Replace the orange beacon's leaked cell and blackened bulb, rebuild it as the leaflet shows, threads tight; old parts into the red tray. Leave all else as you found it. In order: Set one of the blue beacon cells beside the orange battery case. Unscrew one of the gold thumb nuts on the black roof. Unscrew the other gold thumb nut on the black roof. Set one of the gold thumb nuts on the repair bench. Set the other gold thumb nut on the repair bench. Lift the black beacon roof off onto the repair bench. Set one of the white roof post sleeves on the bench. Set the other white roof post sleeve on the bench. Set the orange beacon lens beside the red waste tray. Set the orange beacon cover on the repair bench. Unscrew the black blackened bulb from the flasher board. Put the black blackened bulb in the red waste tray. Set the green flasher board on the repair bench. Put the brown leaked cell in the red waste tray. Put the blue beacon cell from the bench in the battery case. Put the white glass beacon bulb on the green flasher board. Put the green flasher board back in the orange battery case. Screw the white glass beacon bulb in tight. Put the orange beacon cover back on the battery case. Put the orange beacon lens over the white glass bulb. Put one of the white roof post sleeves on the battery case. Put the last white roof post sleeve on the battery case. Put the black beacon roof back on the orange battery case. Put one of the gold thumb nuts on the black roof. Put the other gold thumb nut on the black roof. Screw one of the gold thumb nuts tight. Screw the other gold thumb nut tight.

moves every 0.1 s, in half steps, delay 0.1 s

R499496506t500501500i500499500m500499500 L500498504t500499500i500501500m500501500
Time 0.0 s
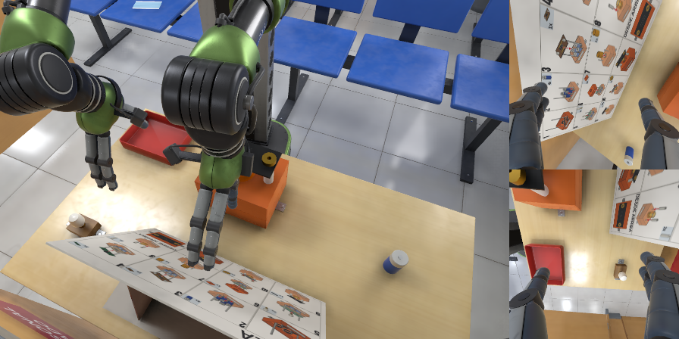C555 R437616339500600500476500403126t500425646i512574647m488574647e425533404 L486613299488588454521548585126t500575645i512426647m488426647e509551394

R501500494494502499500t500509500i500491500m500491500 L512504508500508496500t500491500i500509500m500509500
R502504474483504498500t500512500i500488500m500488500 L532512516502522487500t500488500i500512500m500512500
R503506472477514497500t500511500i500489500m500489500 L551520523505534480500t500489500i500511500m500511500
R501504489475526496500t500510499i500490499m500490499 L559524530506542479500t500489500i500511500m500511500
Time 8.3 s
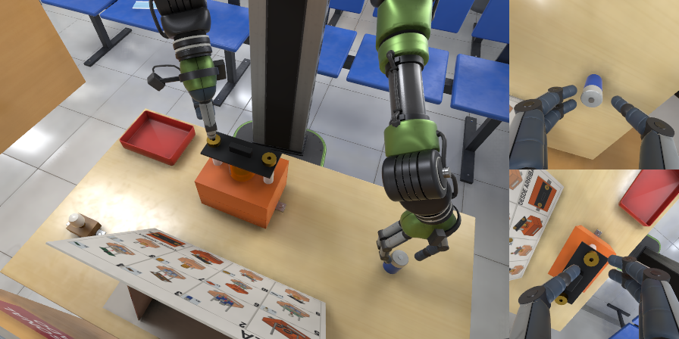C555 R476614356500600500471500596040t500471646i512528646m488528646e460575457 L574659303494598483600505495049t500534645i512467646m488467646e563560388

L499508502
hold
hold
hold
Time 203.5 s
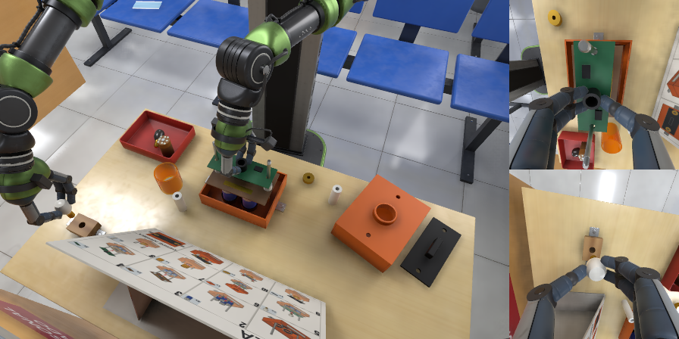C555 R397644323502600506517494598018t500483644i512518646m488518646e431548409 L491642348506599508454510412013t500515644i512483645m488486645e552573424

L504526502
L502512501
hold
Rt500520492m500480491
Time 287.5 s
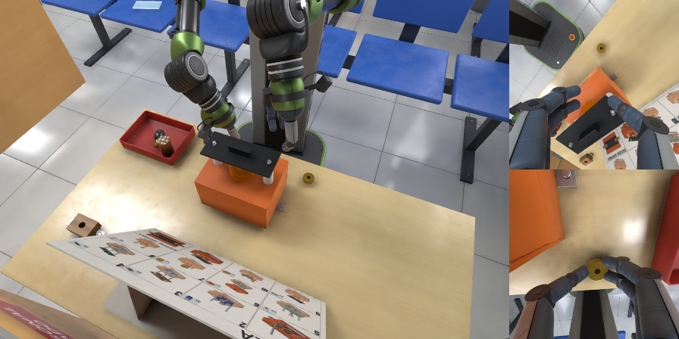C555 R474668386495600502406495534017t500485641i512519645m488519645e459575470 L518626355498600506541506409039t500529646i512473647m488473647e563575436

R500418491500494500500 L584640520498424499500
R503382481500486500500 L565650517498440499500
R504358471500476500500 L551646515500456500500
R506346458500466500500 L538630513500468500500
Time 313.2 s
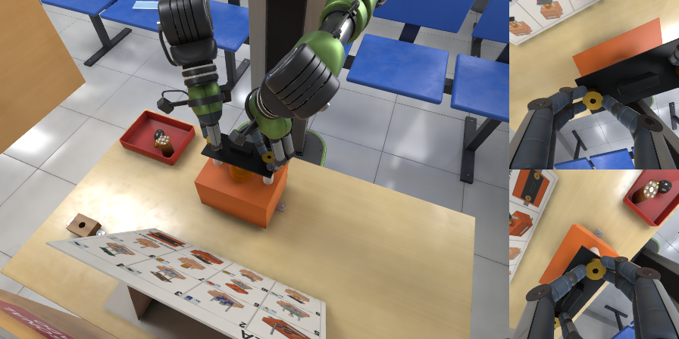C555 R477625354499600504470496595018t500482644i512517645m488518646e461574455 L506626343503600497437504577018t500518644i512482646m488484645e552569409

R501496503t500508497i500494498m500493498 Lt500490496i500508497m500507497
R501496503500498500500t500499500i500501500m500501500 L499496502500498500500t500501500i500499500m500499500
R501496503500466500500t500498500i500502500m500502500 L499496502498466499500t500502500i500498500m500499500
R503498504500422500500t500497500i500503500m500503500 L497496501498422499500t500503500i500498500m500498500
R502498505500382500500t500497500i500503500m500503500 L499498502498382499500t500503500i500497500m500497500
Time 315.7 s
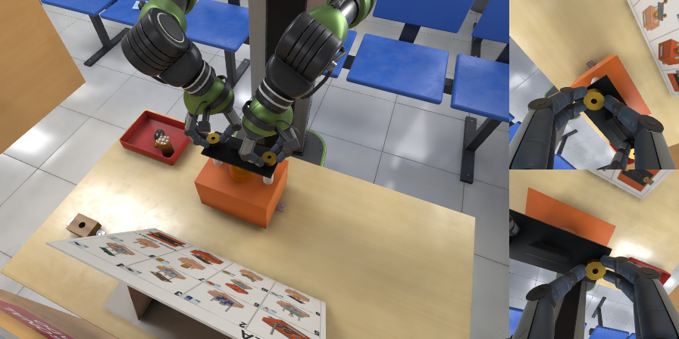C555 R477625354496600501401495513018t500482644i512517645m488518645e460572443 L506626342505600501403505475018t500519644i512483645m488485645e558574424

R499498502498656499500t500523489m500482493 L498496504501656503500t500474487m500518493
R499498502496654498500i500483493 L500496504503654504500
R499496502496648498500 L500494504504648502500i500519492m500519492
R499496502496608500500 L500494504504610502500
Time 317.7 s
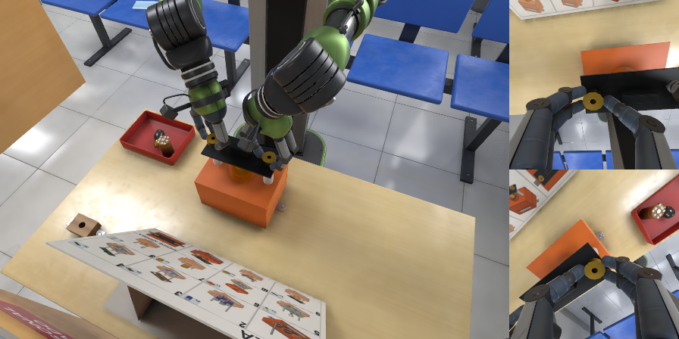C555 R477625355496600503422495563026t500477645i512520646m488521646e460574451 L506625342505600500404505528026t500522644i512479646m488480646e555572417

R502498501499344497500 L500498500497344501500
R502498501501346498500 L500498500497346501500t500501500i500498500m500497500
R502498501501352498500t500499500i500502500m500501500 L500498500497352501500t500501500i500497500m500496500
R501496503501388498500t500498501m500502500 L498498499495388502500t500501501
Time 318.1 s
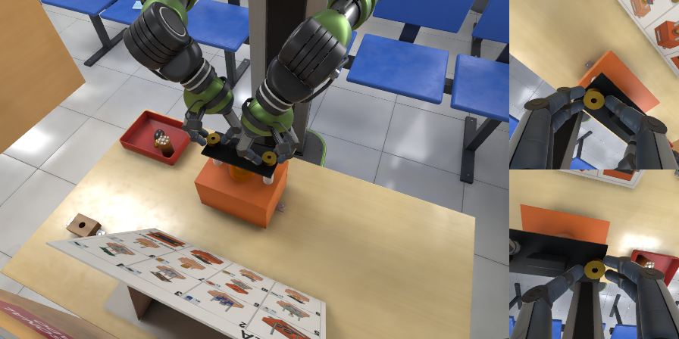C555 R477625355496600498402496482028t500477644i512522646m488522646e460571439 L506625342504600504416505446029t500524644i512477646m488478646e558574426

R501496503504432497500i500503500 L497498501495434502500i500498501
R501498503503472499500t500498501i500502501m500502501 Lt500502501
hold
hold
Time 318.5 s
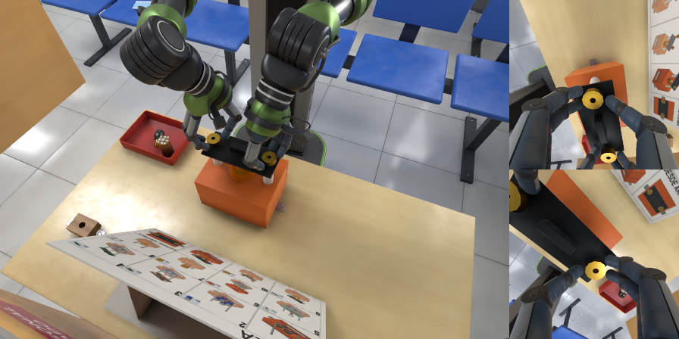C555 R477625355497600498411497454032t500475645i512524646m488524646e460569434 L506625342502600503435504424032t500525645i512475647m488476646e559575429

Lm500499501
Rt500504500i500495500m500495500 Lt500495500i500505500m500504501
L502498501
R498498504t500504500i500495500m500495500 Li500505500m500505500
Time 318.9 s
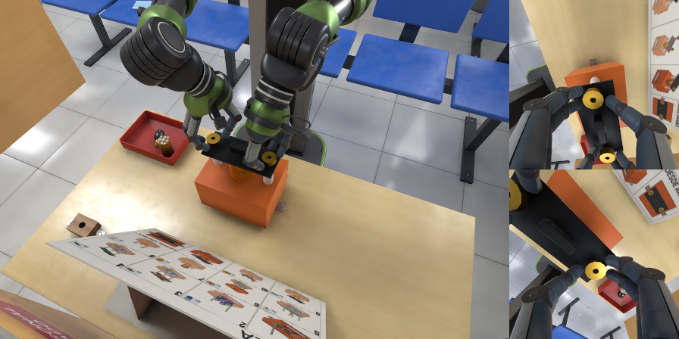C555 R477625355497600499411497454026t500478645i512521647m488522647e460569434 L506625342502600502435503424026t500522645i512479647m488478647e559575429

R498498504500502500500t500504500i500495500m500495500 L502498501500502500500i500502500m500502500
R498498504500520500500t500505498i500495498m500494498 L501498503500520500500t500493498i500506498m500506498
R499500502500562500500t500515494i500488496m500487495 L501498503500562500500t500483493i500514495m500513495
R500500500500606500500t500519491i500486494m500484493 L500500504500606500500t500485494i500512496m500512496
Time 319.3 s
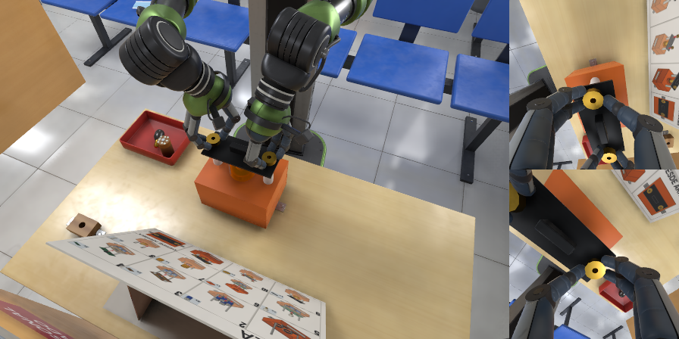C555 R477625355497600499407497464020t500481644i512518646m488518646e460569436 L506625342503600502427504432020t500519645i512482646m488482646e559574428

R500498500500638500500i500486495m500486495 L500498504500638500500m500509497
R500498500498652499500t500520491i500485494m500485494 L500498504502652501500t500485494i500511497m500510497
R499498502498656499500t500524489i500482493m500482493 L500498504501656503500t500482493i500512496m500511496
R499496502498656499500t500525487i500481492m500481492 L500498504501656503500t500480491i500513495m500513495
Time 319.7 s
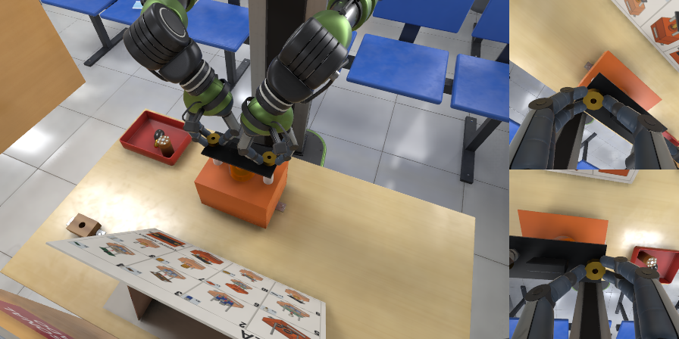C555 R477626354497600503414496551018t500482644i512516645m488517645e460573447 L506625342505600499401505514019t500519644i512483646m488483646e557573421

R499496502497654501500 L500498504501654503500t500479490i500515494m500514494
R499496502496638500500t500525488 L500496504504640502500
R499496502496594500500 L501496503504596502500m500515494
Lt500478490i500516494m500516494
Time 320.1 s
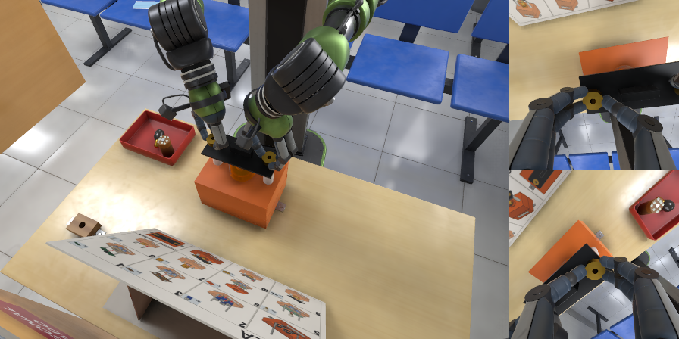C555 R477626354499600504466496594018t500482643i512516645m488517645e461574455 L506626342502600497433503574018t500518644i512483646m488483645e552570411

L499496502502520501500i500517493
R501496503497506501500
hold
hold
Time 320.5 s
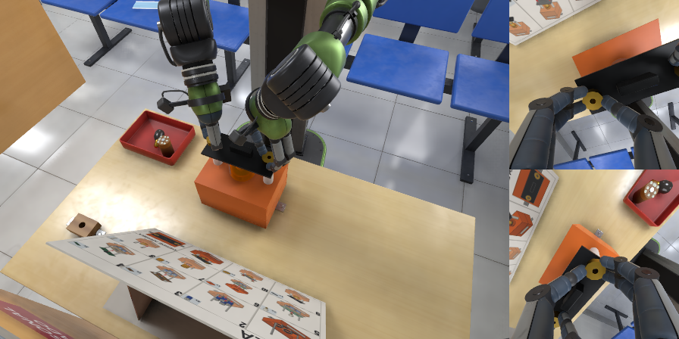C555 R477626354499600503470497595018t500482643i512516645m488517645e461574455 L506626342502600498437503577018t500518644i512483646m488483646e552569409

Rt500522490i500484493m500484494 Lt500481491i500515494m500515494
R501496503500492500500t500510496i500492497m500492497 L499496502500492500500t500491497i500507498m500507498
R501496503500454500500t500499500i500501500m500501500 L499496502500452500500t500501500i500499500m500499500
R503498504500408500500t500498500i500501500m500502500 L499498502498408499500t500502500i500498500m500498500
R503498504500372500500t500498500i500503500m500503500 L499498502500372500500t500503500i500497500m500497500
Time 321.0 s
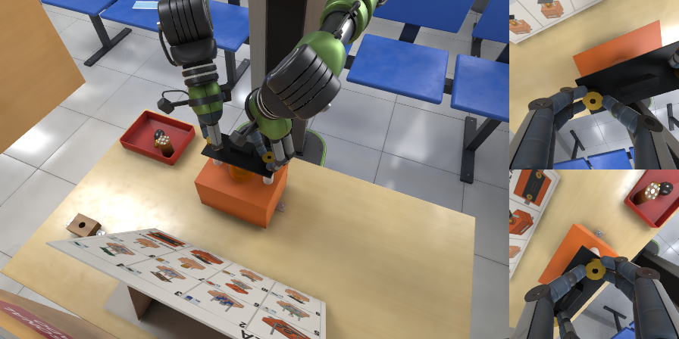C555 R477625354498600503452496588022t500479644i512518646m488518646e460574454 L506625342503600498422504563022t500520644i512481646m488481646e553570412

R503498504500354500500t500498500i500503500m500503500 L499498502500354500500t500503500i500497500m500497500
R501498503499346497500 L499498502499348502500
R502498501499344497500 L500498500499346502500i500498500
R500496500499346497500 L500498500497346501500t500501500i500497500m500498500
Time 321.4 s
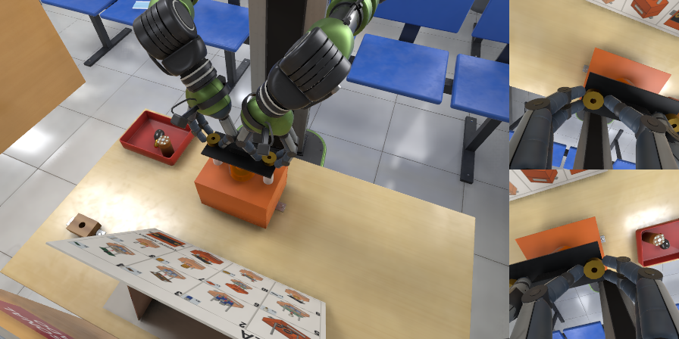C555 R477626355496600501403496524026t500477644i512521646m488521646e460572445 L506625342504600502401505486027t500523644i512478646m488479646e557573422

R502496501501350498500i500502500m500502500 L500498500497352501500t500502500m500497500
R501496503502388496500t500498501i500503501m500503501 L497498501495388502500t500502501
R501498503504434497500 L497498501495434502500
R501498503503472499500t500498501 Lt500501501
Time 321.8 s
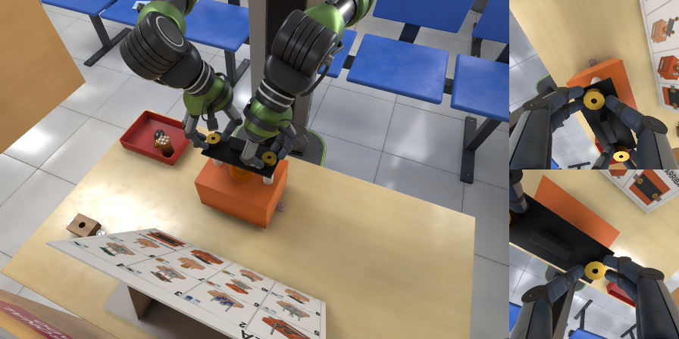C555 R477625355498600498409497458030t500476645i512523646m488523646e460569435 L506625342502600503432504427032t500525645i512476646m488476646e559574428

Rt500498501i500502500m500501500 Li500499500
R499498502m500501500
hold
Rt500505500i500495500m500495500 Lt500495500i500504500m500504500
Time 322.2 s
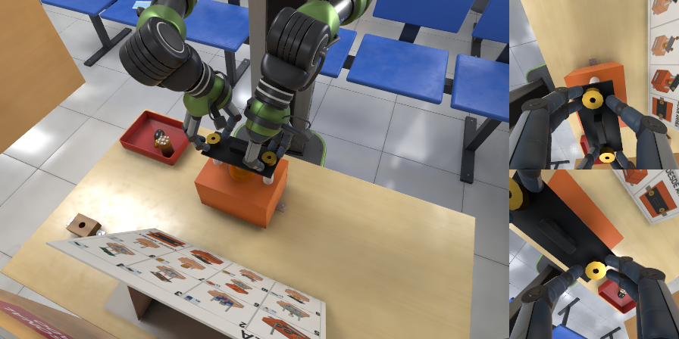C555 R477625355498600499411497454033t500475646i512525646m488524647e460569434 L506625342502600502435503424033t500526645i512475646m488476646e559575429

Ri500495500
R499500502500502500500t500505500m500495500 Lt500495500
Rt500501500m500499500 L501498503500502500500t500496500i500504501m500504501
R499500502500520500500t500506498i500496499m500495499 L501498503500520500500i500504500m500504500
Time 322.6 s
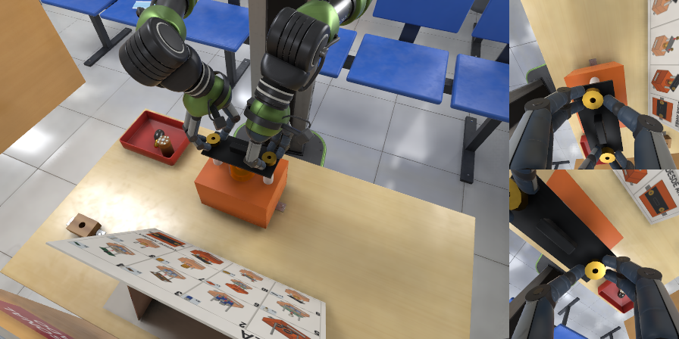C555 R477625355498600499411497454024t500479646i512520646m488520647e460569434 L506625342502600502435503424024t500520646i512479646m488480646e559575429

R499500502499562502500t500514495i500490497m500489497 L501500503500562500500t500497499i500502500m500501500
R499500502499606502500t500512495i500492497m500490496 L501500503500606500500t500487495i500508497m500507497
R500498500500638500500t500513495i500491497m500491497 L500500504502638501500t500481491i500512495m500511495
R499498502498652499500t500514494m500490496 L500498504501652503500i500512495m500512495
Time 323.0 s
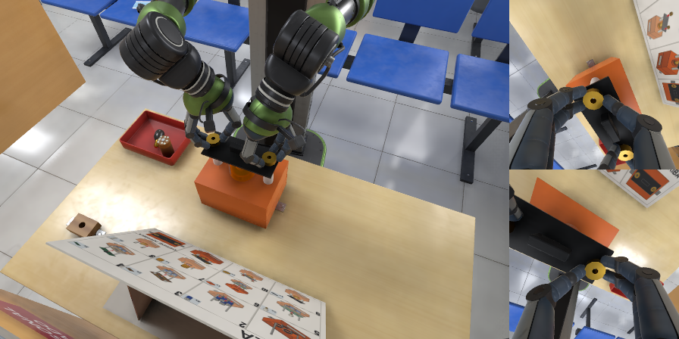C555 R477626355496600501400496498019t500481644i512518646m488518646e460571441 L506626342504600501408504461020t500519645i512482646m488483645e558574426

R499498502498656499500t500516493i500489496m500489496 L500498504501656503500t500480491i500512495
R499496502498656499500t500518492i500488495m500487495 L500496504501656503500t500478490i500514495m500514495
R499496502496654500500t500521490i500486494m500485494 L501496503501654503500t500476489i500516494m500516494
R499496502496638500500t500523489i500484493m500484493 L501496503502638501500
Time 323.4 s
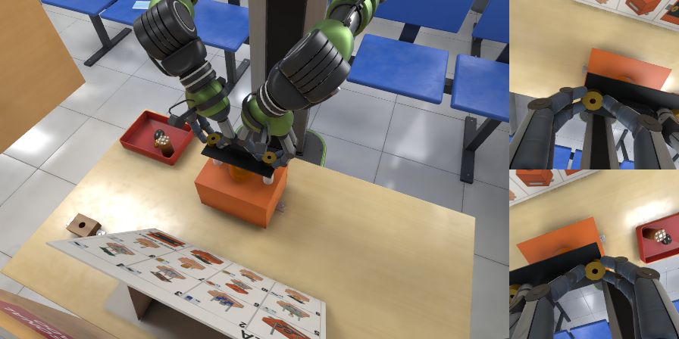C555 R477626354498600504442495581018t500481644i512517645m488517646e460574452 L506626342503600498416504554018t500518644i512482645m488483645e555572415

R499496502494594499500t500524489m500484493 L501496503504596502500
R499496502496550500500m500483493
Ri500483493
hold
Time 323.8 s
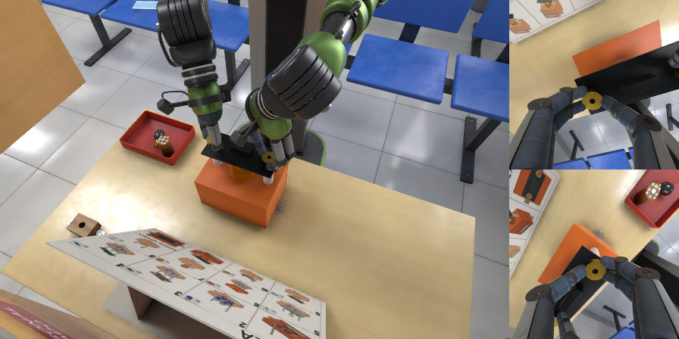C555 R477626354499600503469497595018t500482644i512517645m488517646e461574455 L506626343501600498436502577018t500517644i512482645m488483645e552569409

Lt500478490i500515494m500515494
R501496503t500521490i500485494m500485494 Lt500485494i500510497m500510497
Rt500510497i500493498m500493498 Lt500493498i500505499m500505499
R501496503500498500500t500499500i500501500m500501500 L499496502498498499500t500501500i500500501m500500501
R501496503500468500500t500498500i500502500m500502500 L500496500498466499500t500502500i500499500m500499500
